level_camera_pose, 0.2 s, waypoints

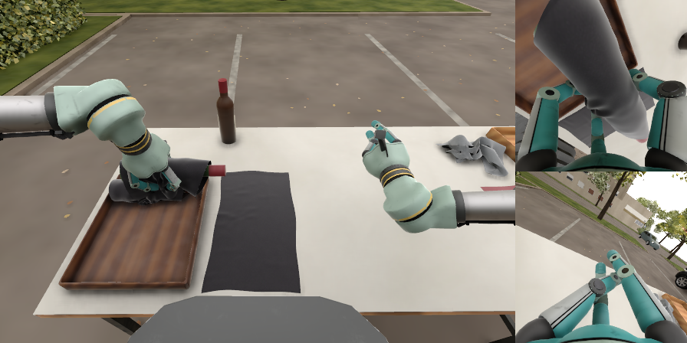R 287 366 507, 0 0 100, 100 1 1, 30, tips 0 34 129, 13 12 156, -15 8 156. L -225 423 399, 0 96 30, -1 -30 96, 53, tips 0 50 147, 17 -21 144, -17 -20 144. Base. Head 0 45. Camera 1396, 0 71 71, 100 0 0
R572592377500500600600501501030t500500500i500500500m500500500 L444606350500596530499470596053t500500500i500500500m500500500 B500500500 E500500

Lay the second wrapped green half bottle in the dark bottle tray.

R571592377i501500500 L443605350501595530499470595038t500478496i494514495m507515495 B500506500
